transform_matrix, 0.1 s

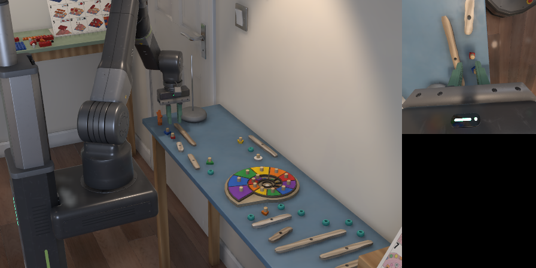R 403 365 73, 0 -1 -100, -100 8 0, 26. Base. Camera -278 -1510 981, 35 83 -44, 92 -39 -2
matrix: -0.079 -0.997 0.000 0.403 -0.997 0.079 -0.011 0.365 0.011 0.000 -1.000 0.073; gripper: 0.026
base: 0.000 0.000 0.000

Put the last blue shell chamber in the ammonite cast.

matrix: -0.058 -0.998 0.002 0.393 -0.998 0.058 -0.003 0.400 0.003 -0.002 -1.000 0.060
